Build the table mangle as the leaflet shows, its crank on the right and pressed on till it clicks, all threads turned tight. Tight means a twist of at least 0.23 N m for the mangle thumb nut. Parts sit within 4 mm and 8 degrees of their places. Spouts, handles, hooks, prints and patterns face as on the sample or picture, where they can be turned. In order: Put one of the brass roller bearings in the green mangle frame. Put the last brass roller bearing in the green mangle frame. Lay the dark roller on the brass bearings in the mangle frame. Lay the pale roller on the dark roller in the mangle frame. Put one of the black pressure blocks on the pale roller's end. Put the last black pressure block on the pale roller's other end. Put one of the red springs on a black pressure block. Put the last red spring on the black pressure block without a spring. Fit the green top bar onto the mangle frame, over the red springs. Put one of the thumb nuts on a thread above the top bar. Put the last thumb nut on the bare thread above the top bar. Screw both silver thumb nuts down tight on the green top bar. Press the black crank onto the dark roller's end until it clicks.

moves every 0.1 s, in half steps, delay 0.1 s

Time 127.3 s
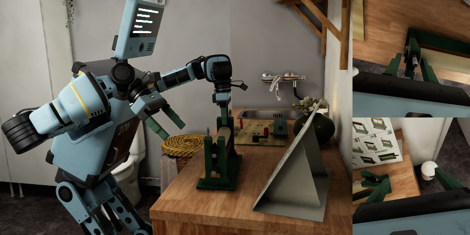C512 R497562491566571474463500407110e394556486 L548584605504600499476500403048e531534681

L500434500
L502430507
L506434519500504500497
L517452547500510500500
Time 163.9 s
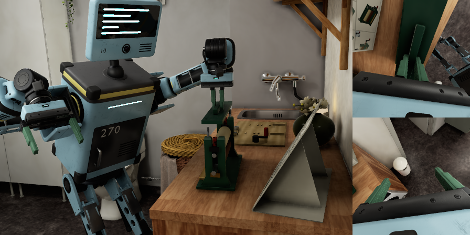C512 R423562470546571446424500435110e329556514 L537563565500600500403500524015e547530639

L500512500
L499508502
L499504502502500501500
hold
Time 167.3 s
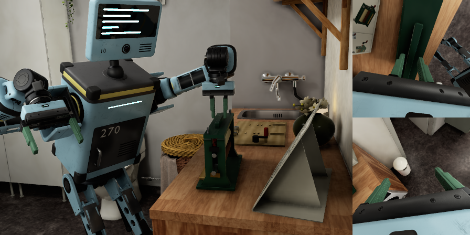C512 R422562470546571446424500435110e329556514 L538569566500600499403500524031e549532640

L522472589500502500500e516492583
L528484604e511484602
L526492603500502500500e507492603
L524504603500504500500e507514601
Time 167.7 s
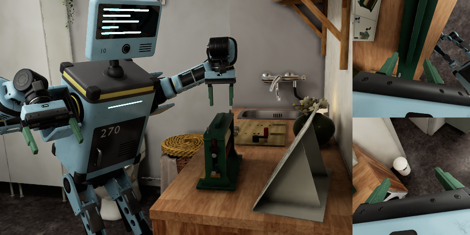C512 R422562470546571446424500435110e329556514 L542561583500600499403501525062e551529657

L524516601e505528596
L525528599502502501500e501536596
L525538599502502501500e495542594
L525544594e489546592
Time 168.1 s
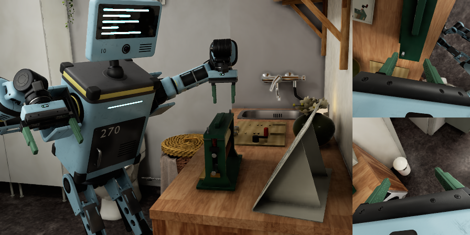C512 R422562470546571446424500435110e329556514 L547565606500600498404501527062e552534679

L523546594502502501500e483546587
L523548594501504498500
L522548591
L522546591500502500500
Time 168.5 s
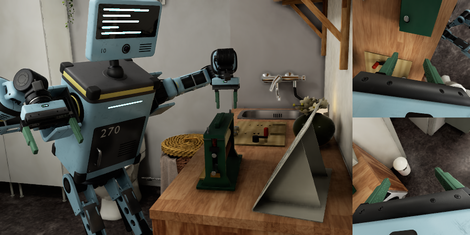C512 R422562470546571446424500435110e329556514 L552575627501600499404501529062e548545700

L523546594502502501500
L525548594502502501500
L524546592500502500500
L523548594500504500500
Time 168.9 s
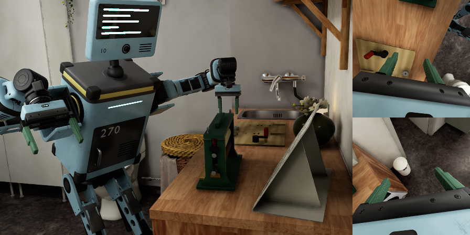C512 R422562470546571446424500435110e329556514 L557585647500600499405501530062e538556718

L524548592
L524546592501502498500
L524546592
L521542582500502500500
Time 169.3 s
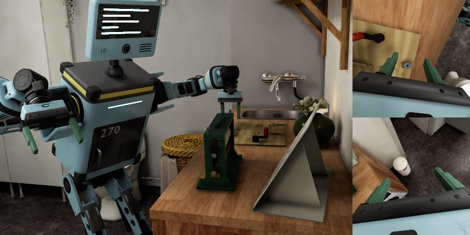C512 R422562470546571446424500435110e329556514 L562596668501600499405501533062e524564731

L519536571e452504531
L514526550503502499500e466496522
L508514531
L504506512
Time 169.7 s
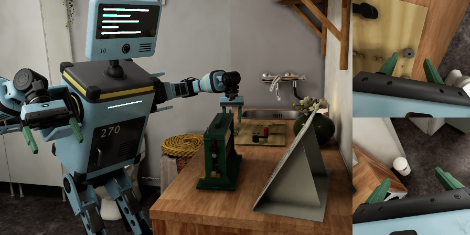C512 R422562470546571446424500435110e329556514 L566604683500600499406501534062e514565738

hold
hold
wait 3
L501500498
hold
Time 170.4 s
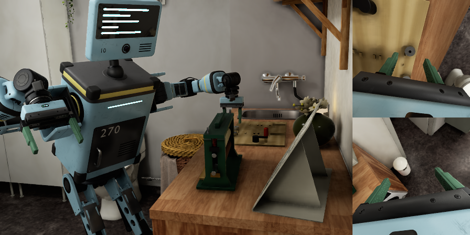C512 R422562470546571446424500435110e329556514 L566605685501600500406501534062e513565738

hold
hold
L502514501499500502487
L504528501499502502500
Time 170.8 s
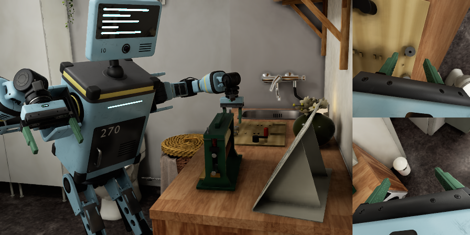C512 R422562470546571446424500435110e329556514 L567605685501600500406501534062e513565738

L506542502500504500500
L504550501502504501500
L502548501
L503538499e502504501
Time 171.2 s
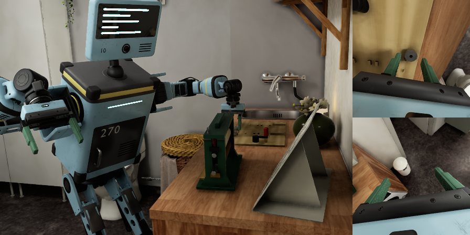C512 R422562470546571446424500435110e329556514 L568615685500600500407499536049e513565738

L500530500e502506501
L500522500e500502500
L500512500e499500502
Le502500501
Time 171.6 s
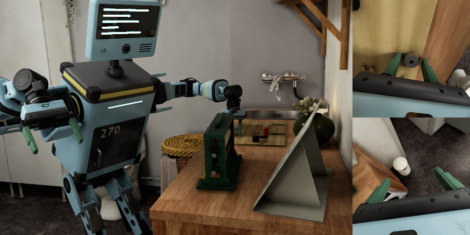C512 R422562470546571446424500435110e329556514 L568621685500600500407499536049e513565738

hold
hold
L500500500499500502479
hold
hold
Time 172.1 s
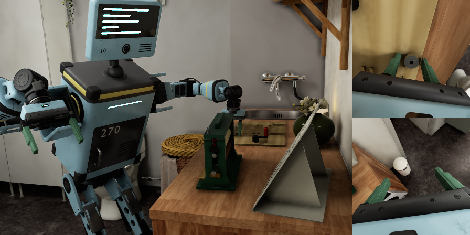C512 R422562470546571446424500435110e329556514 L568621685499600500407499536044e513565738

hold
hold
hold
L500482500
L500464500
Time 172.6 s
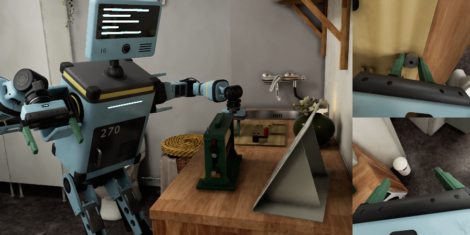C512 R422562470546571446424500435110e329556514 L568621685499600500407499536033e513565738

L496446492500496500500
L494434481500492500500e514502492
L488436453500484500500
L480442428500476500500
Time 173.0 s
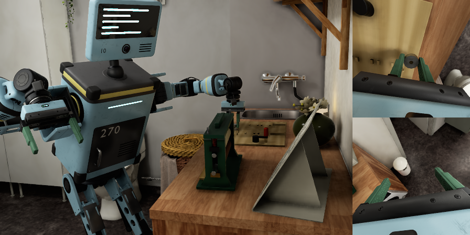C512 R422562470546571446424500435110e329556514 L567608682499600500405499532033e514565738

L474444414500472500500
L473444411499470502500
L473444411499468502500
L473442411500468500500
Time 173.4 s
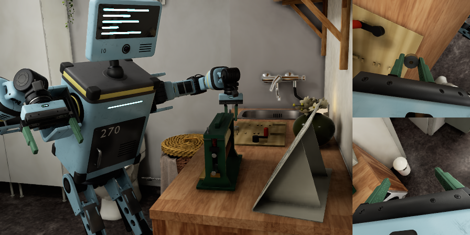C512 R422562470546571446424500435110e329556514 L562596663499600500401499511033e525561730

L473442411500468500500
L474444409500468500500
L474444409500468500500
L475444412500468500500e548458422
